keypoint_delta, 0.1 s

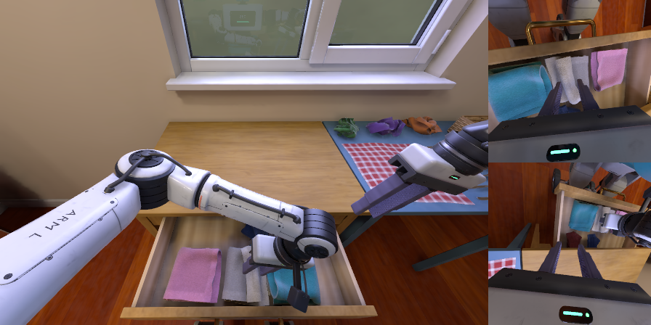R 281 348 196, -33 94 0, -94 -33 0, 42. L 28 525 119, -35 94 0, -93 -35 1, 39. Base. Head 0 45. Camera 1289, 0 71 71, 100 0 0

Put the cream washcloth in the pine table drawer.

L492480500518512500522502500 B500500500
